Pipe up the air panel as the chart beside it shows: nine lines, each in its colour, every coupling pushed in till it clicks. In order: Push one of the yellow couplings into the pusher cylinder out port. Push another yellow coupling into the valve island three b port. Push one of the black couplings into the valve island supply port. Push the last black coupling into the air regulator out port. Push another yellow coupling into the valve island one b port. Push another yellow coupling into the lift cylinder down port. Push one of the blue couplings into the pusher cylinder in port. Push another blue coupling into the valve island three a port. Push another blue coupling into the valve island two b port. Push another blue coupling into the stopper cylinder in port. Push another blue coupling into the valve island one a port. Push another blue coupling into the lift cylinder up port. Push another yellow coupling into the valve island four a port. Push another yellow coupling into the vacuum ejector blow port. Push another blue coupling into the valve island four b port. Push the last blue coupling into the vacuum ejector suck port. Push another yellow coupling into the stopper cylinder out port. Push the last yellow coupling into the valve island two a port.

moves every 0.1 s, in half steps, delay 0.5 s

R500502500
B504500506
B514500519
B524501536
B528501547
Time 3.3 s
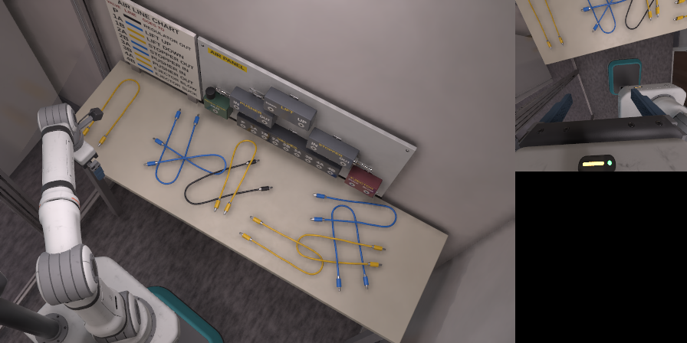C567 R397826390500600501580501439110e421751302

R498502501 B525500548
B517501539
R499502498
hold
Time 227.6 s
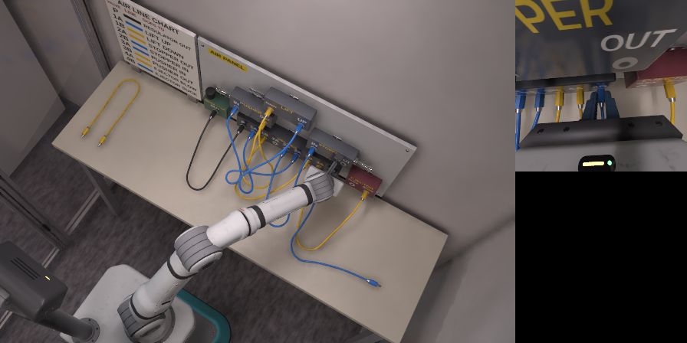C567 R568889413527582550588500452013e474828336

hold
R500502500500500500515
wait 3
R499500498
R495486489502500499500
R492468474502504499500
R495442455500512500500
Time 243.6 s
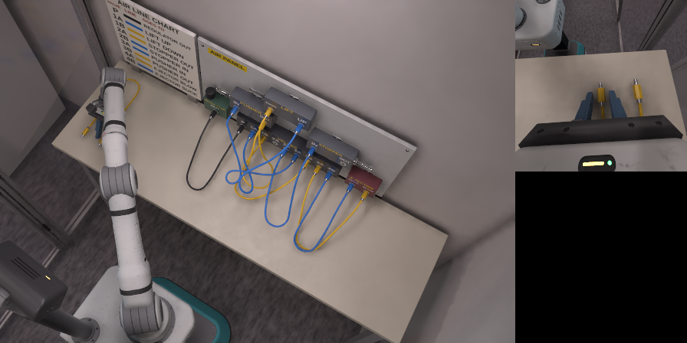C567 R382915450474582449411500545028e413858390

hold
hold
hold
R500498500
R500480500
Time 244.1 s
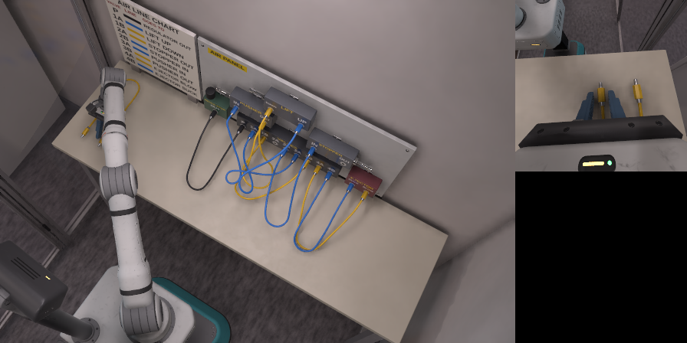C567 R382915450474582449411500545021e413858390

R502458499500502500500
R507430495498510501500
R513410491497522502500
R525402483493540505500
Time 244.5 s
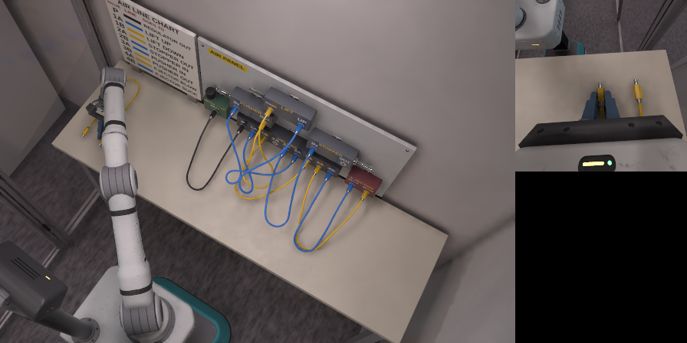C567 R382915450474582449411500545013e413858390

R533404477490554507500
R539406475490560510500
R539408475492560510500
R539408475492560510500
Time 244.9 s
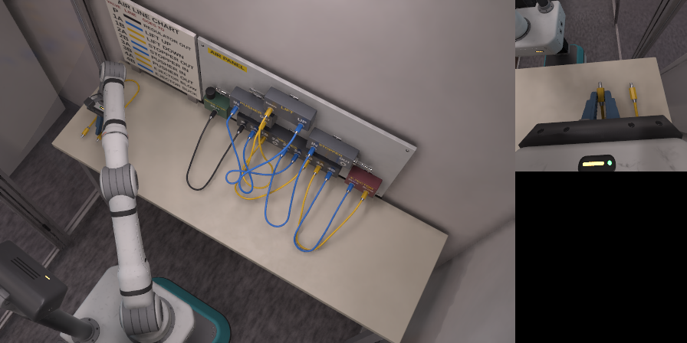C567 R383904450471581449413500549013e414856389

R536408475494560512500
R536408475496558512500
R538408474498558511500
R539410475498560511500
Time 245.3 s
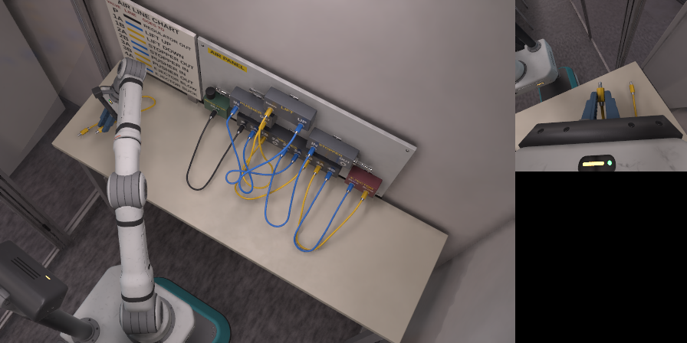C567 R390883445449576461439500579013e424841378

R537410477498560511500
R537408477501560512500
R537408477504560512500
R538408474505560511500
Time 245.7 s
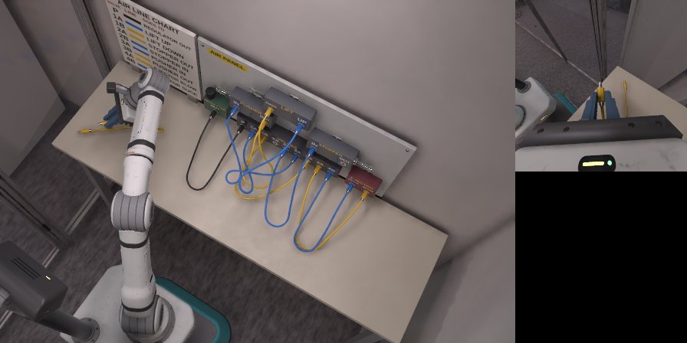C567 R398862440429569486480500598013e432826359

R538410474507560510500
R536410475507560510500
R539410475507560510500
R548412474508560509500
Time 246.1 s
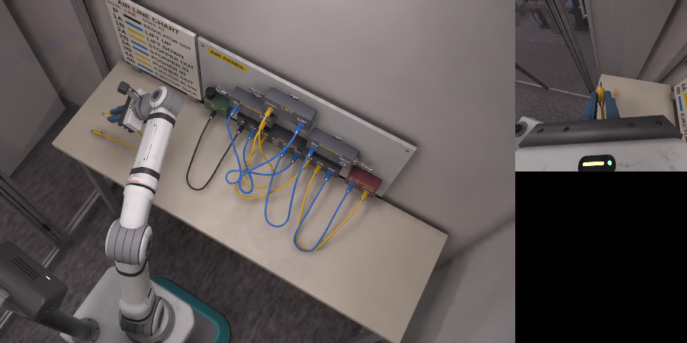C567 R406842434424562519525500597013e434816336

R559416469509560506500
R575426460511556505500
R589438456511550505500
R596456456509540503500
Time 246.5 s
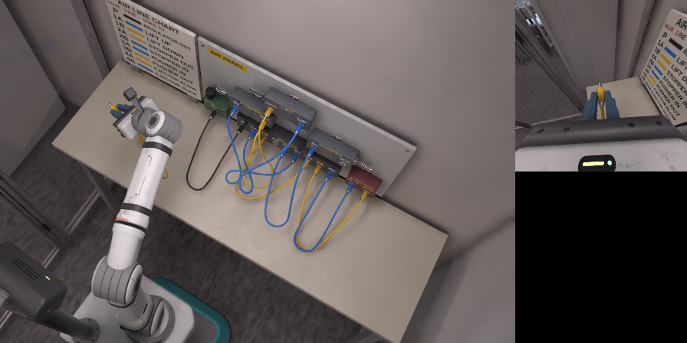C567 R414822429436555554565500576013e430812312

R594474459507532500500
R576488469504522499500
R551496479503512501500
R528502491500506500500
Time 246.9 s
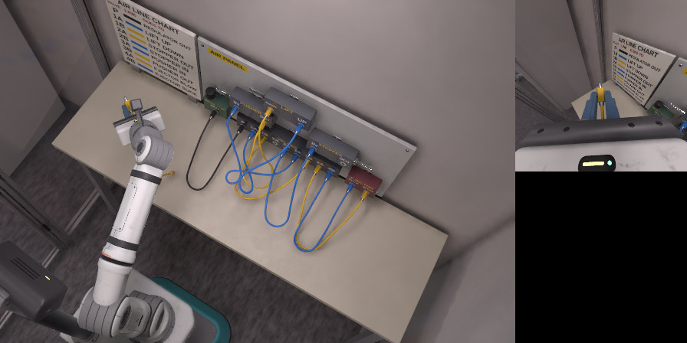C567 R431803420466546582592501539013e424813292

hold
hold
hold
hold
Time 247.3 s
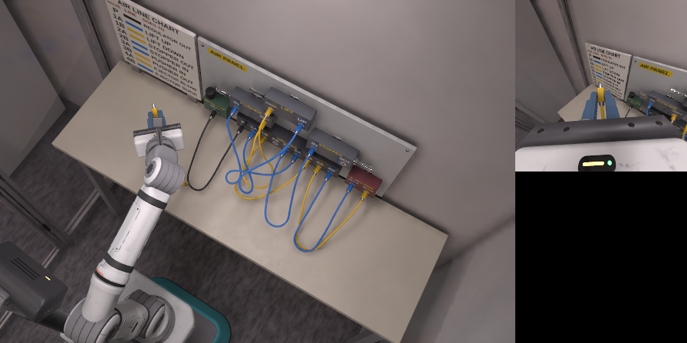C567 R446798413479542588597500523013e419814288

hold
R519500492501502502500
R542500483503506501500
R570500471503512501500
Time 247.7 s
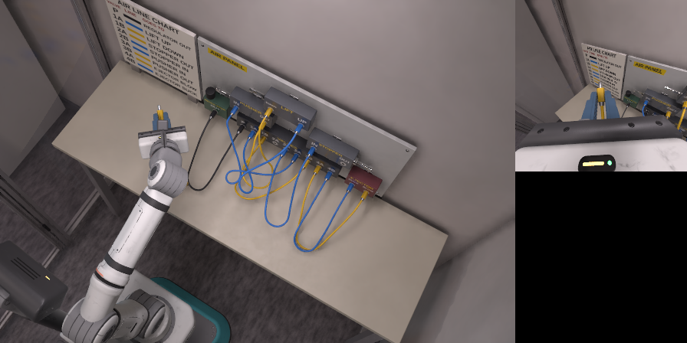C567 R448799412481542589598500521013e418815288

R590498462504516499500
R607498455506518501500
R615498452506520501500
R618498452506520501500
R618496450504520499500
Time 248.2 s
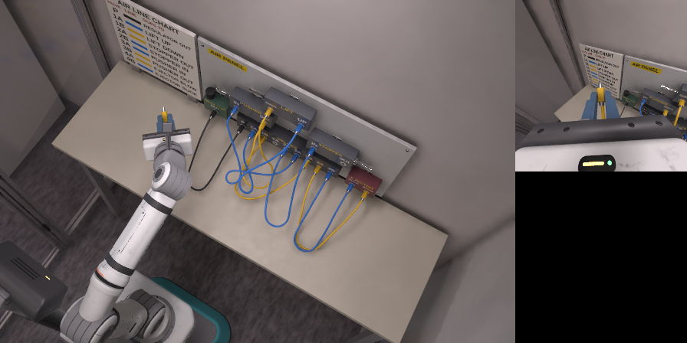C567 R452798410482541589598500519013e416815288

R618498450504522499500
R618498450506522498500
R618498452506520498500
R620498451507520500500
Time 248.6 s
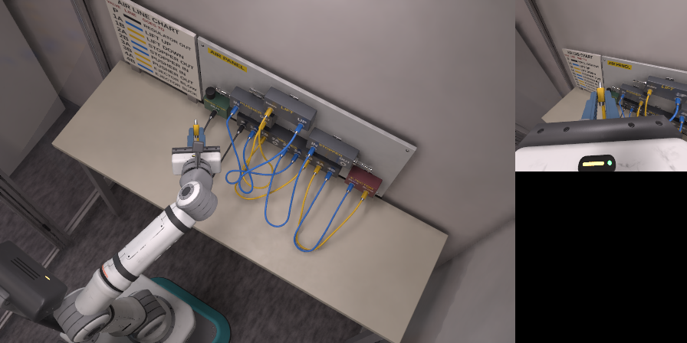C567 R474798401493538592600501507013e412814294

R620498451507520500500
R617498451506522498500
R618498452506522498500
R620498451506520498500
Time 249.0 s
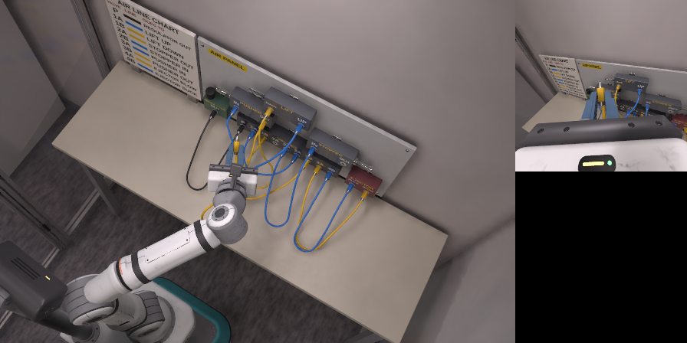C567 R499796390507534594600500492013e416813302

R620498451506520498500
R617500451506520498500
R617498451505520497500
R618498450505522497500
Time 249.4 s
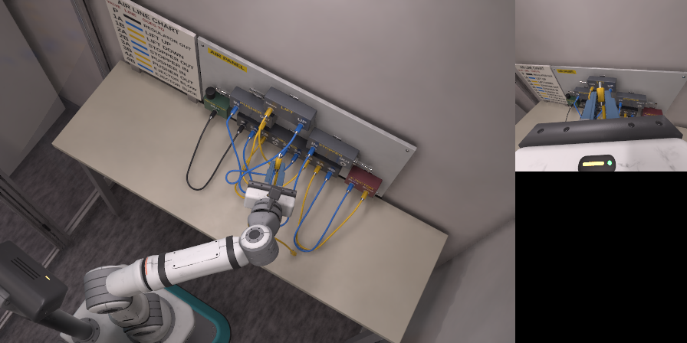C567 R524795379521530593598500478013e427812307

R617498451505522497500
R615498452505520497500
R617498451505520497500
R617502451505520497500
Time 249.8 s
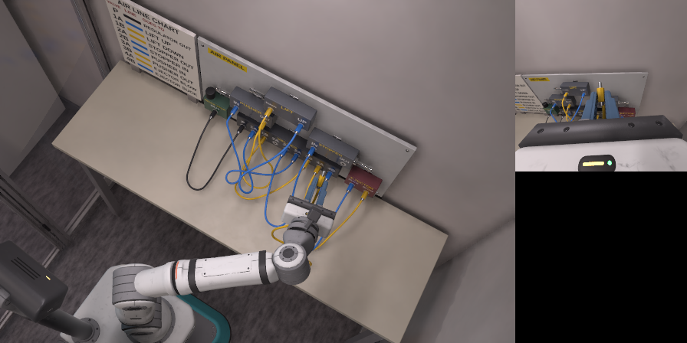C567 R549794368535526590593500464013e443813308

R613512456498522501500
R601528467490522510500
R545554498473514521500
R479574529460504530500
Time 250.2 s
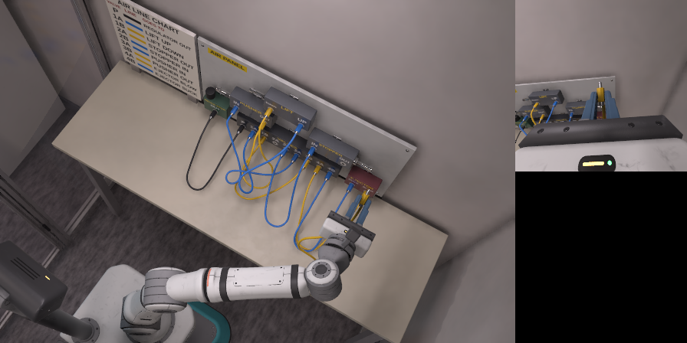C567 R574793358548522585587500451013e461817307

R431578548455498534500
R420580553458496534500
R425586560463492531500
R433590566467488526500
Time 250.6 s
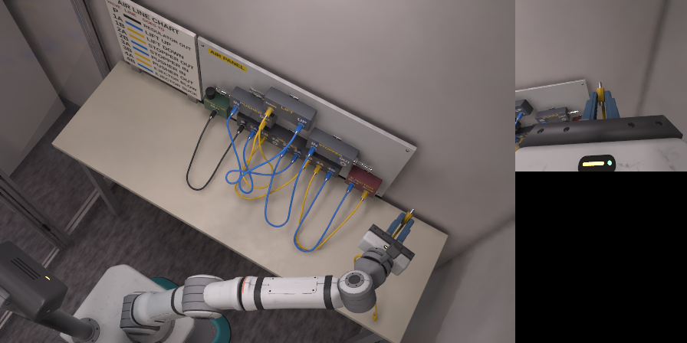C567 R598796348560525576579500438013e482828306

R447594568474488518500
R460596572482488513500
R466594577487488509500
R474594581488488508500
